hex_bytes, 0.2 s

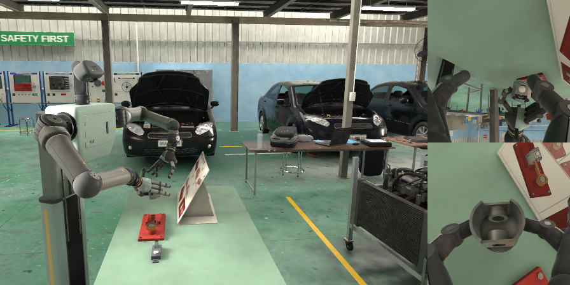R -312 595 1701, 40 61 68, 91 -27 -30, 51, tips 0 -36 136, 23 88 140, 0 33 134, -23 88 140. L -293 555 1902, -22 84 -50, 86 -7 -50, 73, tips 0 46 145, 23 -99 132, 0 -45 147, -23 -100 132. Base. Camera 684, 0 19 98, 100 0 0

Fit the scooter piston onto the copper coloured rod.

80387C71F8787E9440B728008008008007C48238008008008007C48238008008008008008006B5800800800800800800800800800800800800800800800
